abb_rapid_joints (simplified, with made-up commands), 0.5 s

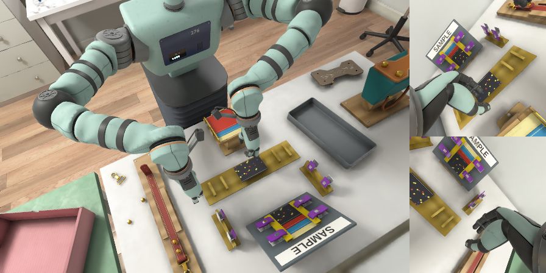R joints 104 64 -82 91 120 -92 77, 575 -200 138, -42 0 -91, 91 0 -42, 25, tips 13 20 105, 17 58 105, 3 58 106. L joints 116 39 -95 95 110 -82 106, 527 0 103, -32 0 -95, -95 0 32, 25, tips 13 -20 105, 17 -58 106, 3 -58 105. Torso joints 157. Base. Camera 833 -218 735, -53 17 -83, 44 89 -10
T_ROB_R: MoveAbsJ [103.8,64.1,-82.2,90.9,119.6,-92.2,77.3], v10, fine, tool0;
T_ROB_R: g_MoveTo 25.2;
T_ROB_R: Set_thumb [13.1,20.1,104.6];
T_ROB_R: Set_index [17.4,57.8,105.3];
T_ROB_R: Set_middle [3.2,58.0,105.5];
T_ROB_L: MoveAbsJ [115.8,38.5,-94.5,94.5,110.2,-82.3,106.0], v10, fine, tool0;
T_ROB_L: g_MoveTo 25.2;
T_ROB_L: Set_thumb [13.4,-20.2,104.9];
T_ROB_L: Set_index [17.3,-57.9,105.5];
T_ROB_L: Set_middle [3.4,-58.2,105.0];
Set_torso [157.2];
Set_base [0.0,0.0,0.0];

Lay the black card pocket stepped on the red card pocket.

T_ROB_R: MoveAbsJ [103.8,64.1,-82.2,91.1,119.6,-92.2,77.4], v10, fine, tool0;
T_ROB_R: Set_thumb [13.0,19.7,104.5];
T_ROB_R: Set_index [17.5,58.4,105.3];
T_ROB_R: Set_middle [3.4,58.7,105.5];
T_ROB_L: MoveAbsJ [108.3,29.3,-91.5,67.5,121.1,-86.6,86.0], v300, fine, tool0;
T_ROB_L: g_MoveTo 25.3;
T_ROB_L: Set_thumb [13.2,-19.9,104.5];
T_ROB_L: Set_index [17.5,-58.7,105.3];
T_ROB_L: Set_middle [3.5,-57.7,105.0];
Set_base [0.0,-0.2,0.0];
